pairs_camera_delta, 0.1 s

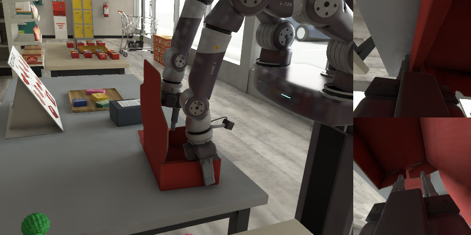R -40 27 1053, -16 94 31, -97 -10 -20, 45. L 85 165 866, 19 90 40, -26 -35 90, 16. Base. Camera 472, 4 -94 -34

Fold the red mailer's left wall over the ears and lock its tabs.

R: position x=+0 y=+7 z=+3 rotation rx=-0.1 ry=+0.0 rz=+0.0 grip=+1 | L: position x=-1 y=+1 z=+0 grip=-16 | base forward=+0 left=+0 turn_left=+0.0
